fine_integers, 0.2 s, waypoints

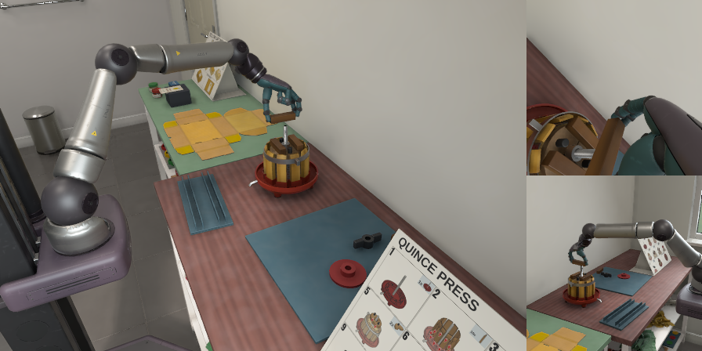R 683 212 244, -2 -38 -93, 100 -6 0, 79, tips 15 2 125, 24 96 126, 7 97 125, -10 42 56, -22 42 51. Base. Camera 210 -824 736, 30 79 -53, 92 -39 -5
68250,21200,24440,20727,19547,-4069,7949,1515,197,12485,2379,9633,12558,651,9660,12535,-1034,4192,5640,-2165,4153,5103,0,0,0

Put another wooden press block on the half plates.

68536,22029,21232,20414,19810,-4001,6472,1588,1374,12523,2348,8947,12652,622,9255,12555,-1058,4221,5635,-2122,4154,5090,-4,17,-1
